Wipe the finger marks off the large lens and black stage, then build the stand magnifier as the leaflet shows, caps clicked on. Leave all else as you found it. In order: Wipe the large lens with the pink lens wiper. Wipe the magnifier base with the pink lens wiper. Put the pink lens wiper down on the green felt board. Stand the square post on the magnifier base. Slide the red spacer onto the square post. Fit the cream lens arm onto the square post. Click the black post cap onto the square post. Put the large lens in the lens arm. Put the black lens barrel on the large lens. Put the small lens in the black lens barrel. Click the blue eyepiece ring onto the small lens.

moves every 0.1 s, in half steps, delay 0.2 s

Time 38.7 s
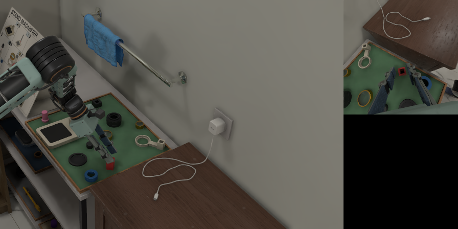C538 R473780551555583492486500401038e440657497

R498530501
R498514501
hold
hold
R502500499500500500478
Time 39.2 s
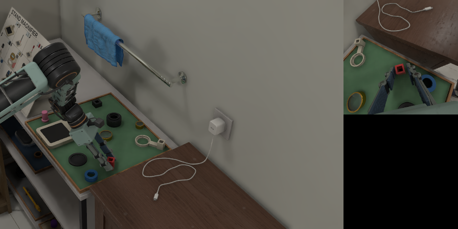C538 R472789551555583492485500401038e443663501

hold
R500500500
hold
hold
hold
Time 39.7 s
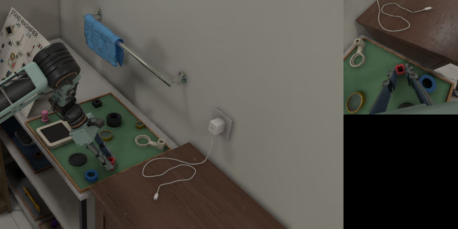C538 R472789550555583492485500401024e443663501

hold
hold
R500486500
R498470504500498500500e494482487
R487452519500490500500e485470486
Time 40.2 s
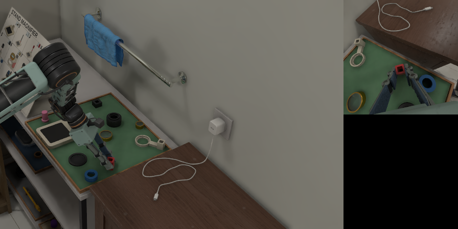C538 R472788550555583492485500401024e443663501

R472442538500482500500e475460493
R458440558500472500500e470462502
R447446573500466500500e471468507
R445452574500464500500e473474508
R444452575500464500500e474476507
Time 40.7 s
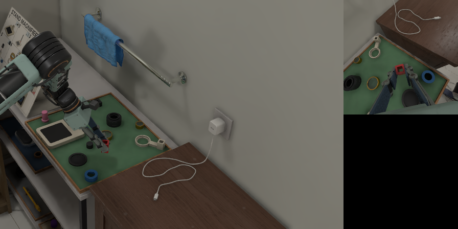C538 R465775560556583501502500400024e438655499

R444452575500464500500e476478505
R444452578500462500500e478480506
R445452577501462502500e480482504
R445450577503464500500e481486503
R447452573503466500500e485490505
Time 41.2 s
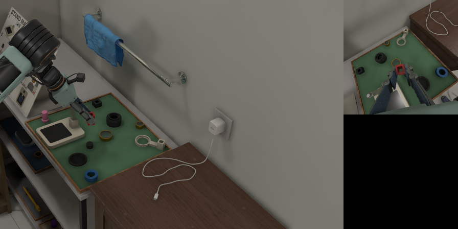C538 R450762581552583520536500407024e431649501

R450458565500468500500e490494506
R465470549500476500500
R478482530500484500500
R491492514
hold
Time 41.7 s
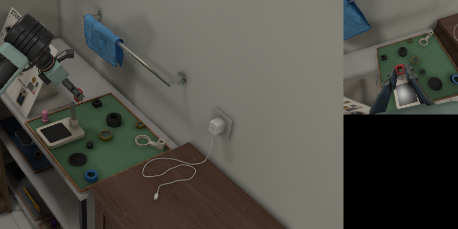C538 R438751597545583533559500419024e427646503

R500500500
hold
hold
hold
hold
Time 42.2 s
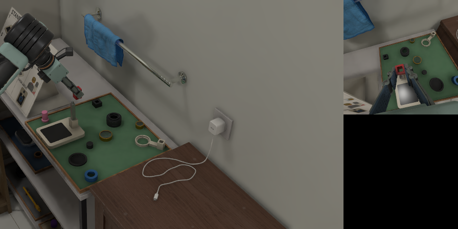C538 R437750598545583534561500421024e427646503

R492506499
R483512499
R479514497
R480512496
R487512498
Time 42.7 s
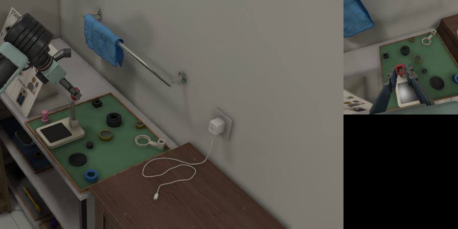C538 R435752598545583534561500421024e427646504

R497512500
R500512500
R500512500501498502500
R500514500
R500514500500500500500
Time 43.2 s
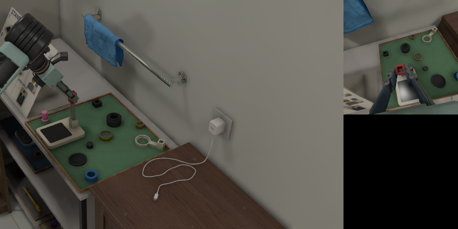C538 R433755598545583534561500421024e426647506

R498514501
R500512500
R502508499
hold
hold
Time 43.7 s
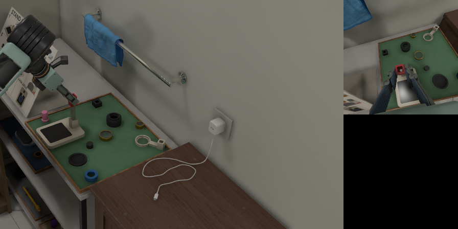C538 R433759598544583535561500421024e427649508

hold
R500510500
R500522500
R498536501
R497548500
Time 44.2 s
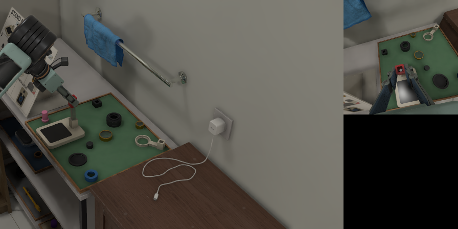C538 R433760598544583534561500421024e427650508

R500554500e517536522
R500552500
R500542500
R498526501
R500512500
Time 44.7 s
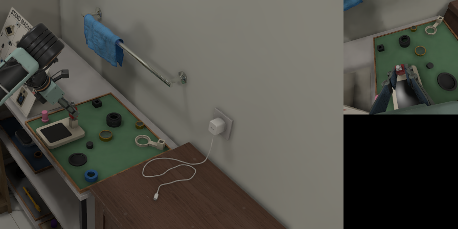C538 R433773598544583534561500421024e431658514

hold
hold
R499502498
R499500498500500500511
hold
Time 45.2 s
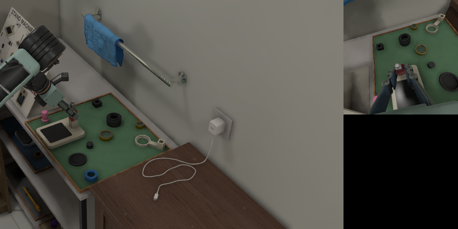C538 R433775598545583535561500421024e431660515

hold
hold
R500496500
R500488500
R500476500
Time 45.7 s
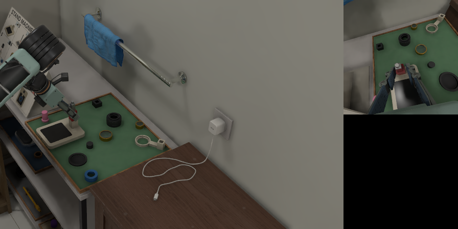C538 R432775598545583535561500421035e431660515

R502462499
R503450500
R503434500
R507422499500502500500e487460464
R521412497500508500500
